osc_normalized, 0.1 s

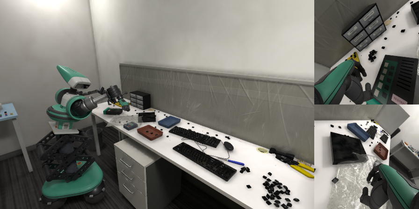R 551 -151 84, 1 1 -100, 13 -99 -1, 9, tips 18 30 106, 18 65 107, 7 43 75, -10 40 66, -21 39 59. L 547 156 80, 0 -1 -100, -100 -2 0, 10, tips 18 -29 107, 18 -65 108, 7 -43 74, -10 -40 66, -21 -39 60. Base. Camera -239 -1552 702, 62 71 -33, 75 -66 -1

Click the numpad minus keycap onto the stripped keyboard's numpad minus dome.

[0.000, 0.000, 0.000, 0.000, 0.000, 0.000, 0.80, 0.000, 0.000, 0.000, 0.000, 0.000, 0.000, 0.000, 0.000, 0.000, 0.000, 0.000, 0.000, 0.000, 0.000, 0.000, 0.000, 0.000, 0.000, 0.000, 0.000, 0.000, 0.79, 0.000, 0.000, 0.000, 0.000, 0.000, 0.000, 0.000, 0.000, 0.000, 0.000, 0.000, 0.000, 0.000, 0.000, 0.000, 0.024, 0.199, -0.011]
